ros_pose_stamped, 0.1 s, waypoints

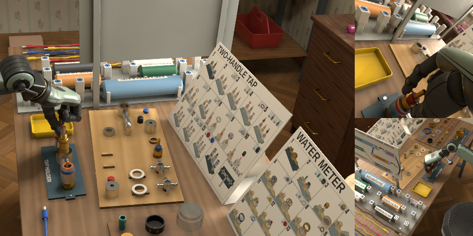R 439 212 96, 4 4 -100, 70 71 5, 0, tips 4 43 148, 36 68 149, 8 54 84, -13 50 74. Base. Camera 620 -978 929, 10 83 -55, 99 -6 9
pose: {position: {x: 0.4395, y: 0.2118, z: 0.0962}, orientation: {x: 0.377, y: 0.926, z: 0.025, w: 0.009}}
gripper: {position: 0.0000}
thumb: {thumb_x: 0.0043, thumb_y: 0.0426, thumb_z: 0.1481}
index: {index_x: 0.0358, index_y: 0.0677, index_z: 0.1491}
middle: {middle_x: 0.0085, middle_y: 0.0538, middle_z: 0.0842}
ring: {ring_x: -0.0134, ring_y: 0.0503, ring_z: 0.0740}
base: {forward: 0.0000, left: 0.0000, turn_left: 0.000}

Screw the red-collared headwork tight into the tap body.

pose: {position: {x: 0.4389, y: 0.2119, z: 0.0974}, orientation: {x: 0.377, y: 0.926, z: 0.025, w: 0.009}}
gripper: {position: 0.0005}
thumb: {thumb_x: 0.0194, thumb_y: 0.0518, thumb_z: 0.1457}
index: {index_x: 0.0279, index_y: 0.0571, index_z: 0.1449}
middle: {middle_x: 0.0085, middle_y: 0.0538, middle_z: 0.0825}
ring: {ring_x: -0.0134, ring_y: 0.0503, ring_z: 0.0734}
base: {forward: -0.0006, left: 0.0000, turn_left: 0.000}
